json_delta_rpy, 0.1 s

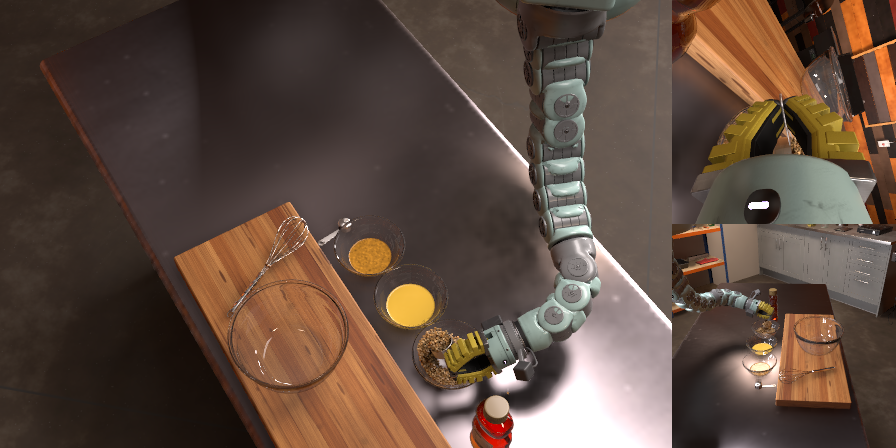R 684 -89 102, 47 -83 -28, -18 -40 90, 0. Camera 1414 -54 1635, -53 -16 -83, -20 98 -6

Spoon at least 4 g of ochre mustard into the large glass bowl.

{"arm": {"position": {"x": 3.1, "y": 0.4, "z": 11.2}, "rotation": {"roll": -3.7, "pitch": 1.2, "yaw": 0.1}}}
